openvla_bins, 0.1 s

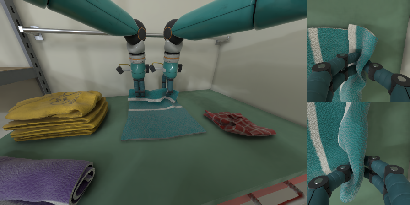R 62 -46 488, -3 77 64, -11 -64 76, 1, tips 0 -11 146, 12 6 148, -12 7 148. L -61 -42 484, -1 77 64, -8 -64 76, 2, tips 0 12 144, 12 -7 147, -12 -7 147. Base. Head 0 24. Camera 1073, 0 -91 -41

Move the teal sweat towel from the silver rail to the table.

128 128 129 128 128 128 0 128 128 128 128 128 128 128 128 128 128 128 128 128 128 128 0 128 128 128 128 128 128 128 128 128 128 128 128 128 128
